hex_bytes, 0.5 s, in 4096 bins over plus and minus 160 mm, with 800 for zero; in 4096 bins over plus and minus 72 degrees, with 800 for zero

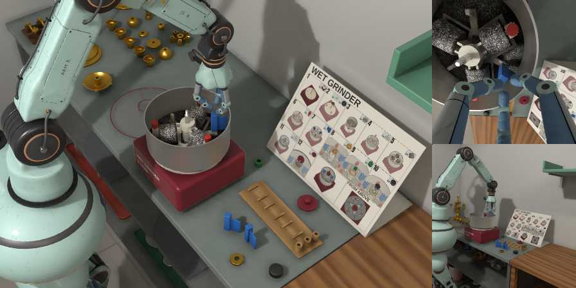R -6 1108 1193, 0 100 0, 99 0 17, 17, tips 0 -9 142, 18 10 147, -17 10 147. Base. Camera 1365, 0 73 69, 100 0 0

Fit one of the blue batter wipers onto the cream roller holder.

800800800800800800D718007E880B800800800800800800800800800
